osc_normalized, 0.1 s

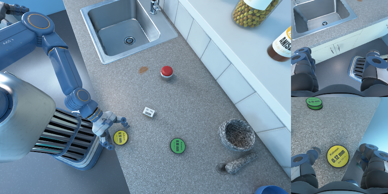R 110 -554 56, -27 -73 -62, -96 25 12, 82, tips 0 -53 116, 15 52 117, -15 51 118. L 437 96 193, 30 -68 -67, -91 -41 0, 115, tips 0 72 116, 15 -71 117, -15 -71 117. Camera 81 -710 674, 35 15 -92, 35 -94 -3

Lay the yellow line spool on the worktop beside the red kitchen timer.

[-0.006, -0.008, -0.045, 0.000, 0.000, 0.000, -0.32, 0.000, 0.031, 0.000, 0.000, -0.026, 0.000, 0.000, -0.026, 0.000, 0.000, 0.000, 0.000, 0.000, 0.000, 0.000, -1.00, 0.000, 0.000, 0.000, 0.000, 0.000, 0.000, 0.000, 0.000, 0.000]
